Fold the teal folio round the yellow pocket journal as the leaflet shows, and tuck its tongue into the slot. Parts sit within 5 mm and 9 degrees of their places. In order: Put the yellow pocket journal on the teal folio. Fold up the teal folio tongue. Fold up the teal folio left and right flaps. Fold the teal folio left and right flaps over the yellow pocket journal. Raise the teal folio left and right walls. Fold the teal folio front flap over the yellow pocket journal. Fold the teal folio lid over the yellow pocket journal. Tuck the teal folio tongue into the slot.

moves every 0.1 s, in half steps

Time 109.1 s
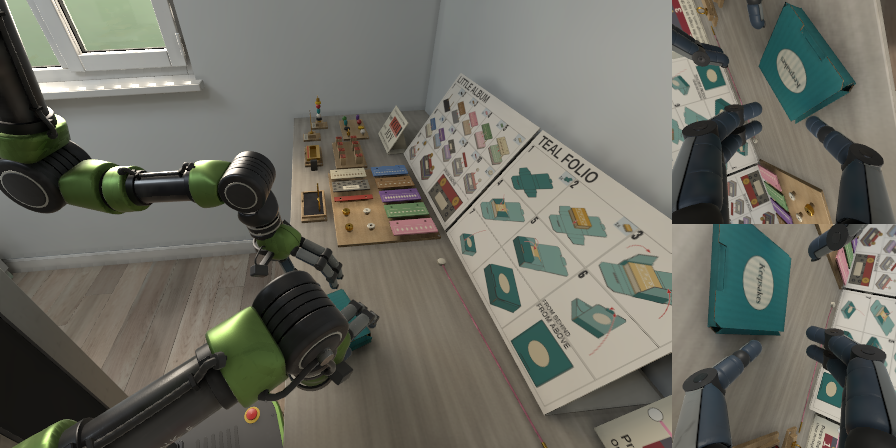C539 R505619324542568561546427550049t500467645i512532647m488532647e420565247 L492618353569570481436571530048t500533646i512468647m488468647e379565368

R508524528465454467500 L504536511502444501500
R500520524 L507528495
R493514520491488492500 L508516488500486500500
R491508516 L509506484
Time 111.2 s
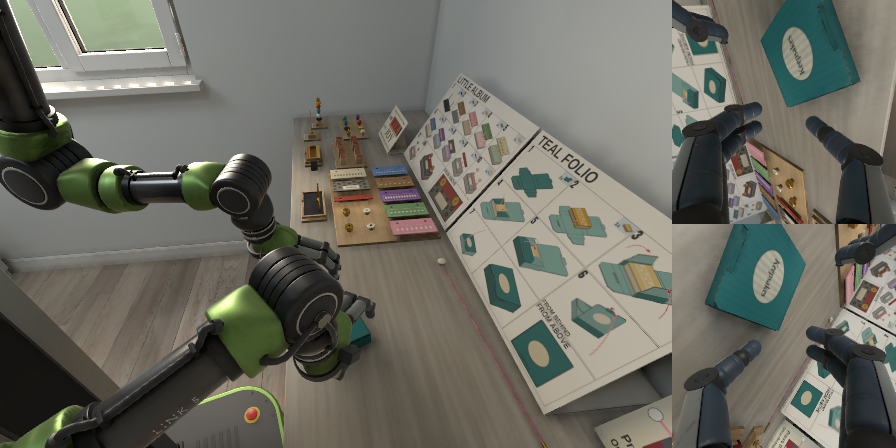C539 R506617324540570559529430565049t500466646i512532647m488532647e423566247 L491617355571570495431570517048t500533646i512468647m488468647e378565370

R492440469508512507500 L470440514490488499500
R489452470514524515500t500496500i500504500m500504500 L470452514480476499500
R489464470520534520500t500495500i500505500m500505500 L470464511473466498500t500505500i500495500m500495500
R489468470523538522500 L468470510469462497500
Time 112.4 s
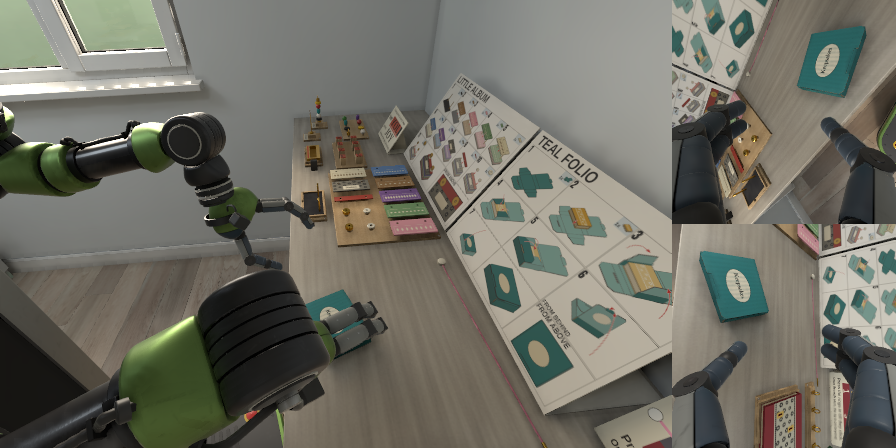C539 R501599310549566556574434513086t500448646i512551647m488551647e408562247 L476600361574567504443565450085t500552646i512449647m488449647e360558364

R488472468523540525500t500489500i500511500m500512500 L468470510467460495500t500511500i500488500m500488500
R491472471523538522500t500483500i500517500m500517500 L469472508469462497500t500518500i500483500m500483500
R491480479517528517500t500480500i500520500m500520500 L478480507476470498500t500517500i500484500m500484500
R495488488t500485499i500515499 Lt500514499i500486499m500486499
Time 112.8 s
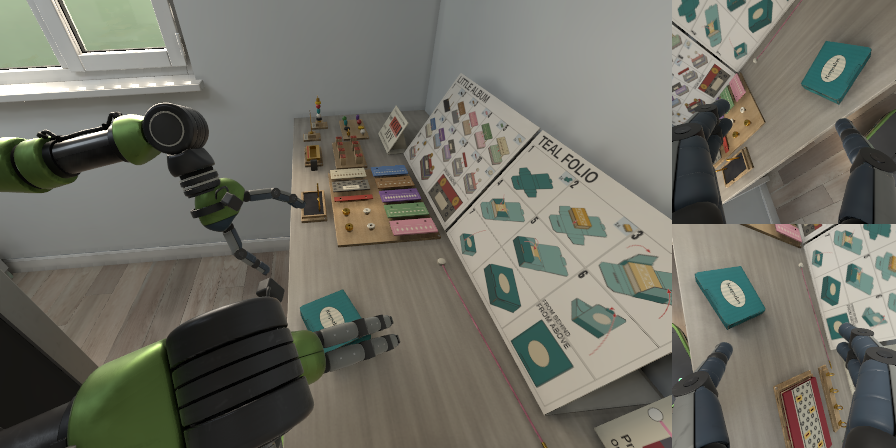C539 R499595306552566554582443491124t500429646i512570647m488570647e403561250 L472596362574567507456557431121t500570646i512432647m488432647e354554359

hold
Ri500502500
hold
hold
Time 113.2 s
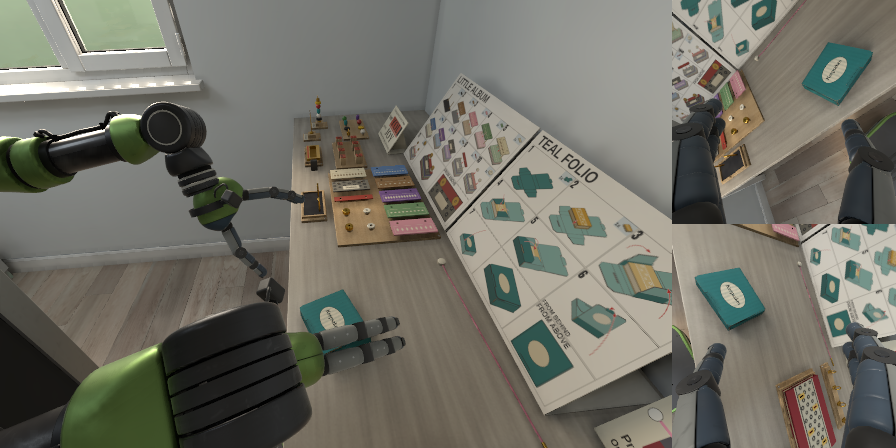C539 R499595305552566554582444489126t500425645i512574647m488574647e402560251 L472595362574567508457556429126t500575645i512426646m488426646e353553358

hold
hold
hold
hold
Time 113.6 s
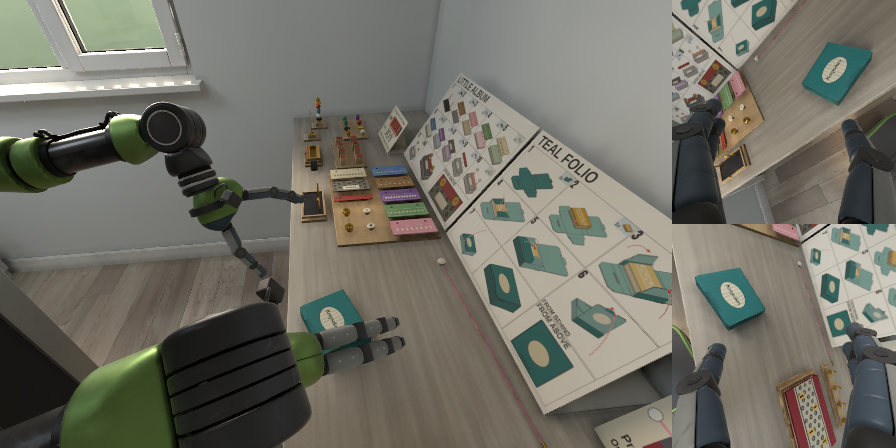C539 R499595305552566554582444489126t500425645i512574647m488574647e402560251 L471595362574567508457556429126t500575645i512426646m488426646e353553358

hold
hold
hold
hold
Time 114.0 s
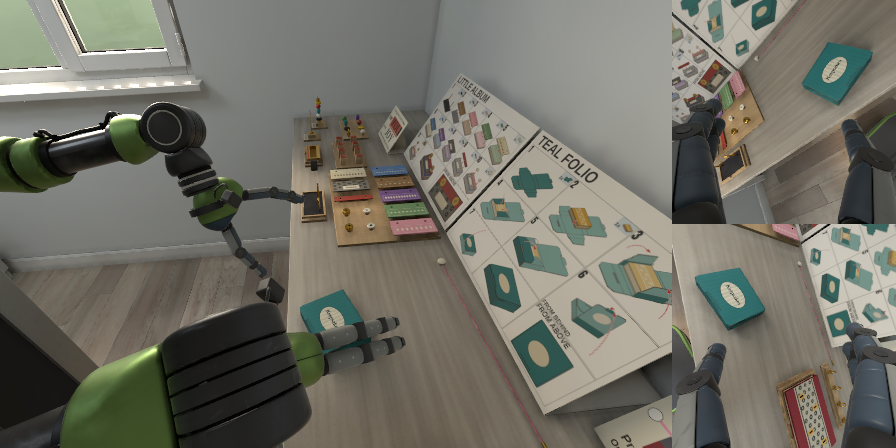C539 R499595305552566554582444489126t500425645i512574647m488574647e402560251 L471595362574567508457556429126t500575645i512426646m488426646e353553358

done
